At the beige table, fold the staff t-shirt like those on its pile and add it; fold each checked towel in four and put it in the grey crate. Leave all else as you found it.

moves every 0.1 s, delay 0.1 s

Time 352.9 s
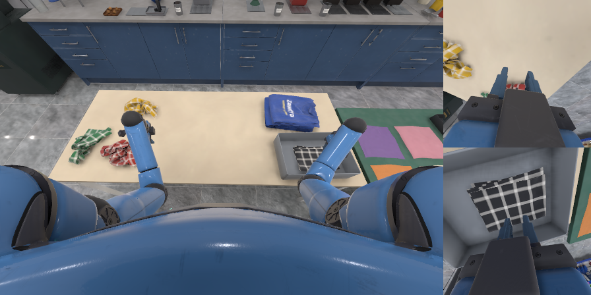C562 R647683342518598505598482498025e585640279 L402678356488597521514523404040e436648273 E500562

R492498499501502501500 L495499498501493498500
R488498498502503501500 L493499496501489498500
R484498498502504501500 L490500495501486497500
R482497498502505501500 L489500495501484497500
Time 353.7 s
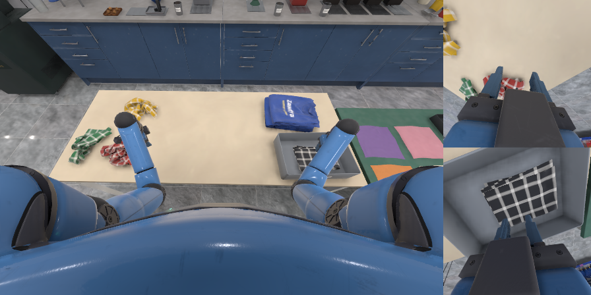C562 R636681340517598508598485486035e578644275 L396678353488597520548523416060e434647272 E500562

R483498498502504501500 L490500495501485497500
R483498498502505501500 L490500495501484497500
R483497498502505501500 L489499495501484497500
R482497497502505502500 L490499495501484497500
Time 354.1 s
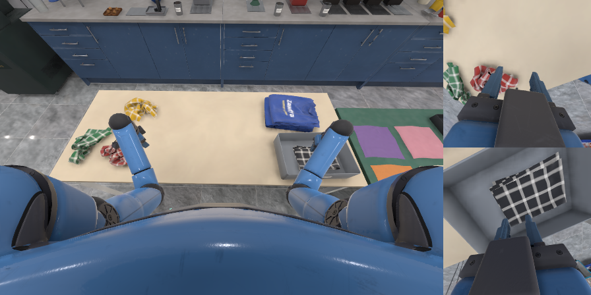C562 R628680339516598510597486479035e574646272 L391678351489598519569521430060e432647272 E500562

R483497498502505501500 L490499495501484497500
R483498498502505501500 L490499495501484497500
R483498498502504501500 L490500495502485496500
R482498497502504501500 L490500495502485496500
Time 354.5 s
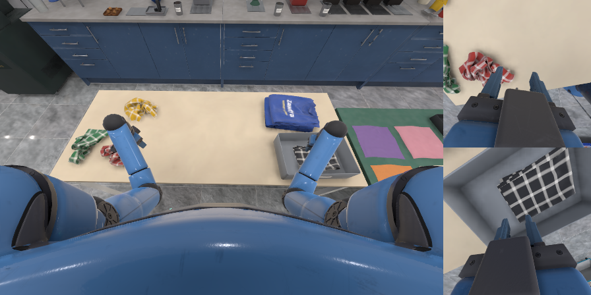C562 R620679338515598512595489471035e570648268 L387678348489598518585519450060e430647273 E500562

R482497498502505502500 L490499495501484497500
R483498498502505502500 L489499496500484497500
R483499498502505502500 L488500496500484497500
R482500498502505502500 L488500496500484498500
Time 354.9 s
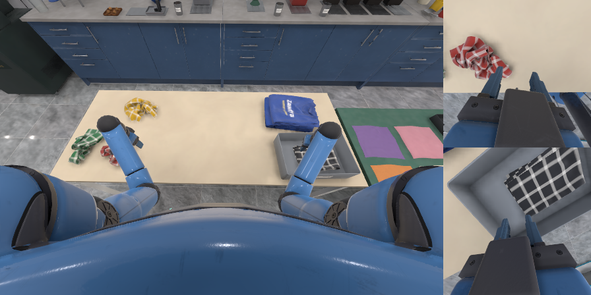C562 R612678337514598514593492464035e566650265 L382678346490598517595514473060e428646273 E500562

R481501497501504503500 L488500497500485498500
R481501497501504503500 L488500497499484497500
R482502498502505503500 L488500497499484497500
R482501498502504503500 L488501497499484498500
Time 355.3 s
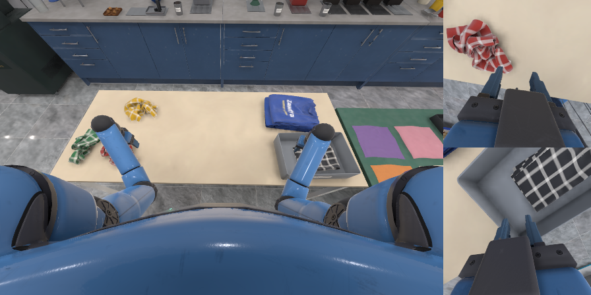C562 R604678336512598515590496457035e563651262 L376678345490599514599510497060e425645275 E500562

R481501498502504503500 L487501496499484498500
R481501498502505503500 L487500497500484498500
R482501498502505503500 L488500497500484498500
R482501497502504503500 L488500497499484497500
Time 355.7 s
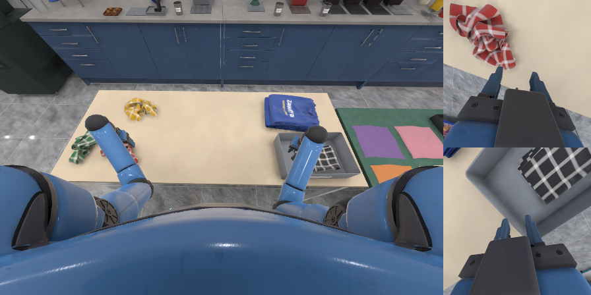C562 R595679335509598517587501451035e560652258 L371678344491599511597507522060e422643276 E500562

R481501498502504504500 L487500497499484497500
R481501498502505504500 L488500497499485498500
R482501498502505503500 L488500497499485498500
R482501497502504503500 L488500497500484498500
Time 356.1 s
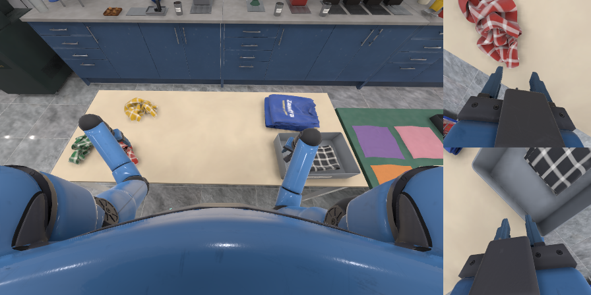C562 R587679334505598520583507445035e558652254 L365679342493599507589504545060e419641279 E500562

R481501497502504503500 L488500497500484497500
R482501498502505503500 L488500497499484497500
R482501498502504503500 L488500497499485498500
R486501499501503502500 L490500498500488499500
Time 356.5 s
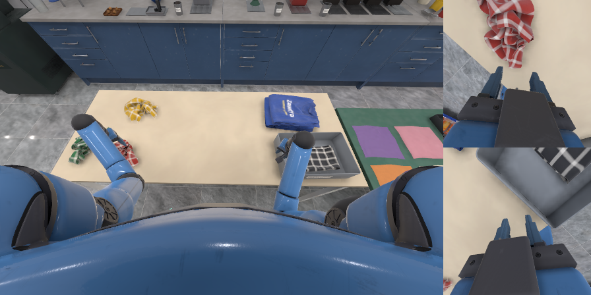C562 R579680333502597523578512439035e556653249 L360679341495600504575501566060e414639280 E500562

R490501499501503502500 L493500499500491499500
L497500499500495499500
R499500499
hold
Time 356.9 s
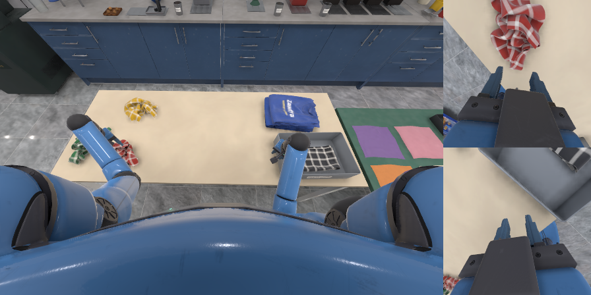C562 R574681333501597524575515436035e555653247 L357679340497600504565499576060e412637281 E500562

hold
L504505496499504500480
L508512491499507499500
L512519486499510499500
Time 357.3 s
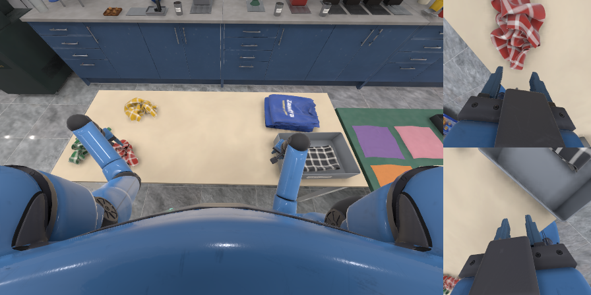C562 R574681333501597524575516436035e555653247 L357680340497600503567500574060e413638281 E500562

L515524482499514499500
L517525481498515499500
L516524482498514499500
L513520485498512499500
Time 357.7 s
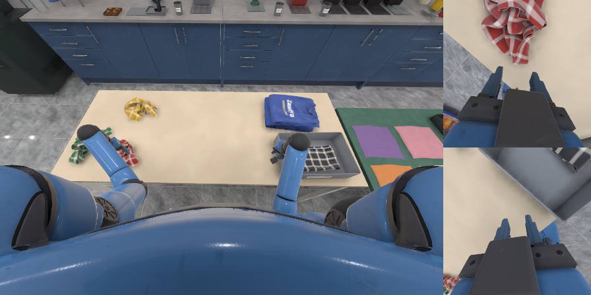C562 R574680333501597524575516436035e555653247 L364690332499600502580500560060e418643274 E500562

L509515489499508499500
L505508495500504500500
hold
hold
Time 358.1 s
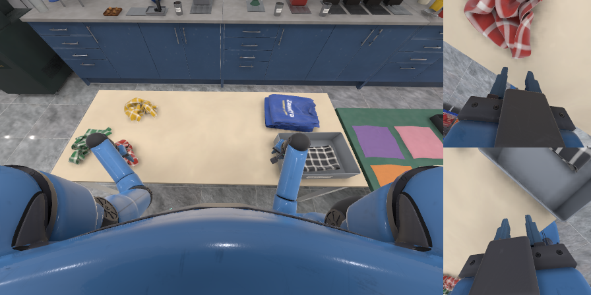C562 R574680333500597524575516436035e555653247 L368697328500600500587500549040e423646270 E500562

hold
L500505501500500500506
L499512502500501500500
L499519504
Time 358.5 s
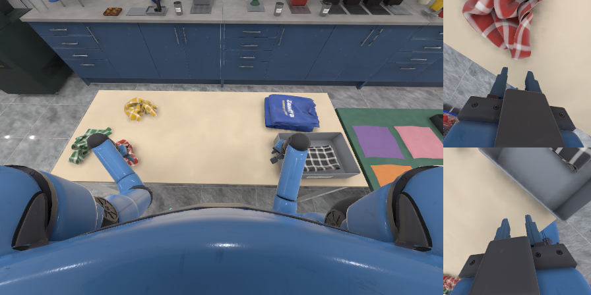C562 R574680333500597524575516436035e555653247 L368698328500600500587500549040e422646270 E500562

L499524505500501500500
L500526503
L500525501
L500520500500500500500
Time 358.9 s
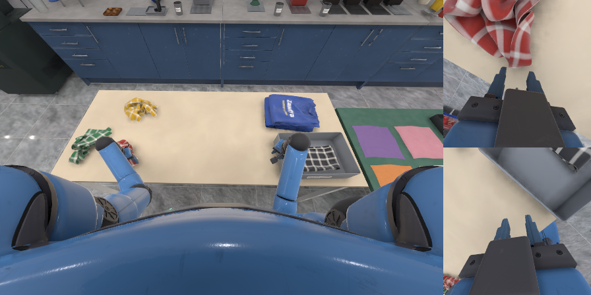C562 R574680333500597524575516436035e555653247 L368709329500600500588500547046e422645271 E500562

L500514500
L500507499
hold
hold
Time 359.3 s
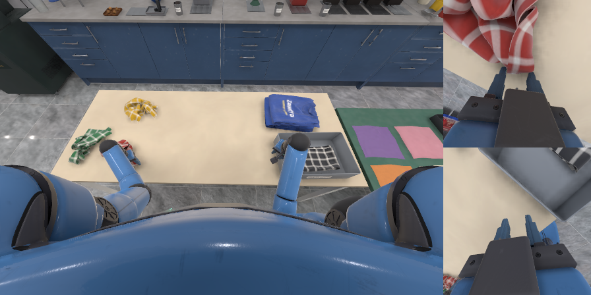C562 R574680333500597524575516436035e555653247 L368714330500600500588500547046e421645272 E500562

hold
L501500500500500500497
hold
hold
hold
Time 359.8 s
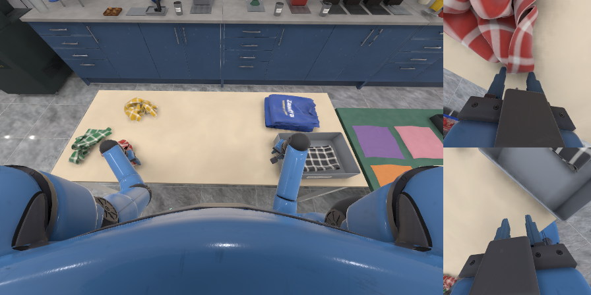C562 R574680333500597524575516436035e555653247 L368714330500600500588500547046e421645271 E500562

hold
L500499500500500500497
hold
L500500500500500500497
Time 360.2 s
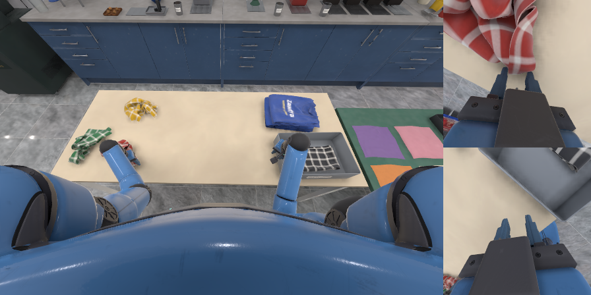C562 R574680333500597524575516436035e555653247 L368714330500600500588500547040e421645271 E500562

hold
L500500500500500500497
hold
L500499500500500500497
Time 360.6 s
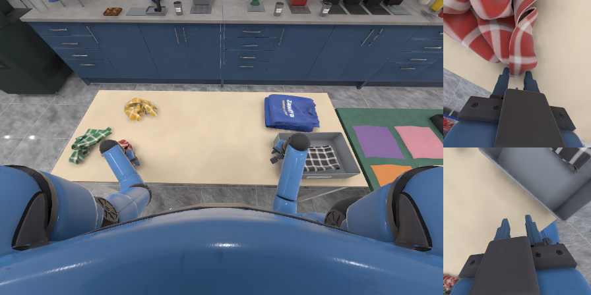C562 R574680333500597524575516436035e555653247 L368714330500600500588500547034e421645271 E500562

hold
L500500500500500500497
hold
L500500500500500500497
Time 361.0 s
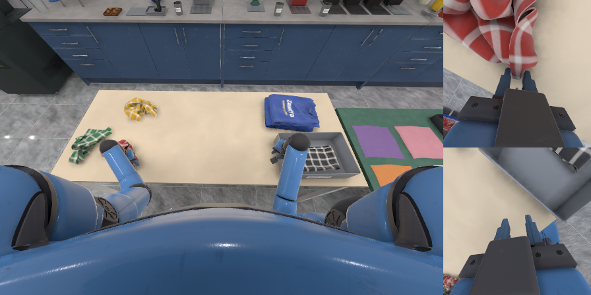C562 R574680333500597524575516436035e555653247 L368714330500600500588500547028e421645272 E500562

hold
L500499499500500500497
hold
L500500500500500500497
